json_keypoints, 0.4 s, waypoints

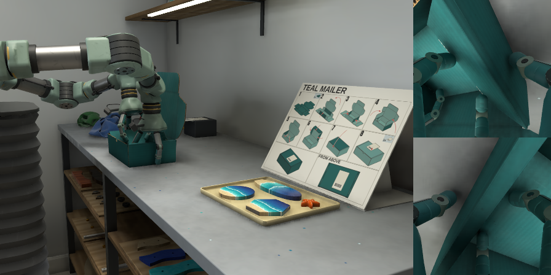R 553 -86 18, 0 -2 -100, 1 100 -2, 71, tips 0 -43 146, 38 23 146, -37 23 146. L 551 103 54, 0 -29 -96, 0 96 -29, 72, tips 0 45 147, 38 -22 147, -37 -22 146. Base. Camera 84 -1383 330, 45 88 -18, 89 -46 0
{"right": {"points": [552.8, -83.5, 137.7, 552.5, -131.4, 18.5, 553.7, -40.1, 16.9], "thumb": [0.0, -43.3, 146.5], "index": [37.9, 22.6, 146.1], "middle": [-37.3, 22.5, 146.2]}, "left": {"points": [550.6, 137.8, 168.8, 551.0, 147.1, 40.6, 550.7, 58.8, 67.4], "thumb": [0.0, 45.3, 147.1], "index": [38.0, -22.5, 146.9], "middle": [-36.9, -21.8, 146.5]}, "base": [0.0, 0.0, 0.000]}

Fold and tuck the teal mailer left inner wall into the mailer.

{"right": {"points": [552.0, -81.7, 136.9, 551.7, -133.1, 18.7, 553.2, -39.1, 15.3], "thumb": [0.0, -43.5, 146.5], "index": [38.4, 26.1, 147.7], "middle": [-39.2, 22.5, 147.3]}, "left": {"points": [551.9, 138.9, 155.6, 552.2, 119.1, 36.9, 552.2, 99.7, 41.8], "thumb": [0.0, 13.6, 137.4], "index": [1.1, -0.4, 132.3], "middle": [-1.6, -0.9, 132.5]}, "base": [0.0, 0.2, 0.001]}
